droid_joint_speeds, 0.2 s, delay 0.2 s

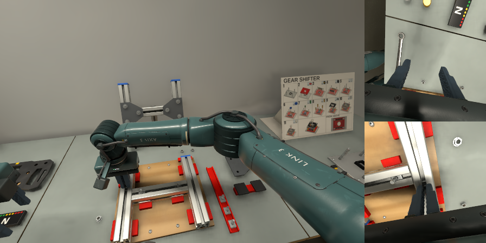R joints 80 -7 -94 69 -98 84 -103, 439 112 915, 0 0 -100, 0 100 0, 6. L joints 78 80 -79 125 87 -90 -46, 349 336 993, 0 0 -100, 100 0 0, 58. Torso joints 438. Base. Camera 115 -16 1381, 79 -15 -59, -18 -98 0

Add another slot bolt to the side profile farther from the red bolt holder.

[0.02, 0.01, 0.01, 0.02, 0.01, 0.02, 0.01, 0.78, 0.00, 0.00, 0.00, 0.00, 0.00, 0.00, 0.00, 0.47, 0.000, 0.000, 0.000, 0.00]
